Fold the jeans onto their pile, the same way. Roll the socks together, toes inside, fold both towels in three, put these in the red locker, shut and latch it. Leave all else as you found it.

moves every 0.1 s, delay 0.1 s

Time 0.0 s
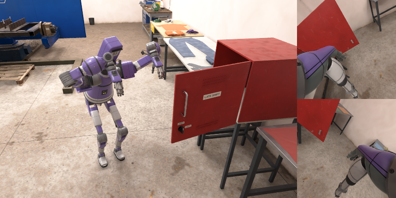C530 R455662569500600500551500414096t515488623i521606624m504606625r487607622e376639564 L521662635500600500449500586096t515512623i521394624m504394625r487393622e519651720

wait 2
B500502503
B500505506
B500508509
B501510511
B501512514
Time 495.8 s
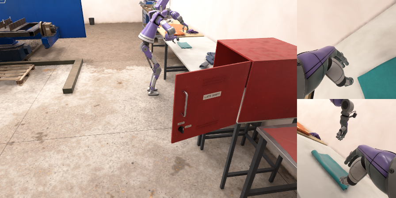C530 R607706999550577540560436548041t515519624i521575625m504575625r487576622e576648959 L649682999500600500402500480042t515481624i521425625m504425625r487424622e581616999

B503488497
B504485496
B504483496
B504481496
B505480495
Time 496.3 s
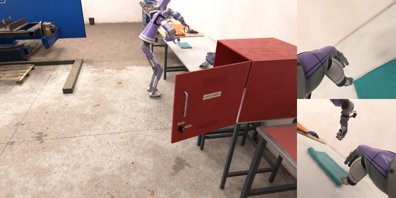C530 R609706999551577539561436547041t515519624i521575625m504575625r487576622e578648950 L652682999500600500402500481042t515481624i521425625m504425625r487424622e585616999

B505478495
B505477494
B506475494
B507473494
B507472493
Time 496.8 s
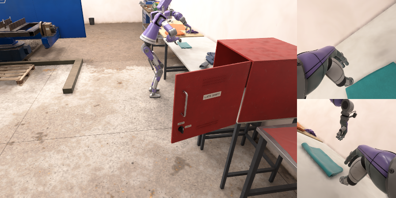C530 R613706999552577538561436546041t515519624i521575625m504575625r487576622e580648937 L658682999500600500401500483042t515481624i521425625m504425625r487424622e592616999

B507470492
B507469492
B507467493
B508466492
B508465491
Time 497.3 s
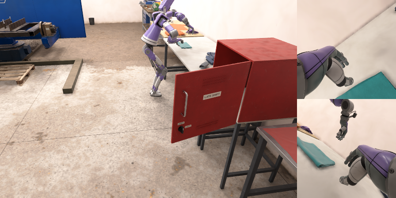C530 R619706999553577537563436544041t515519624i521575625m504575625r487576622e583648919 L664682999500600500401500486042t515481624i521425625m504425625r487424622e601616999

B509463491
B509462491
B509462491
B509461491
B509460491
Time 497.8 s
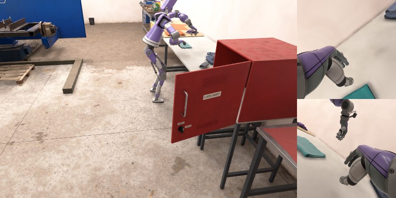C530 R624706993554577535564436542041t515519624i521575625m504575625r487576622e585648898 L672682999500600500401500489042t515481624i521425625m504425625r487424622e610616999

B509460490
B509460490
B509459490
B509459490
B509459490
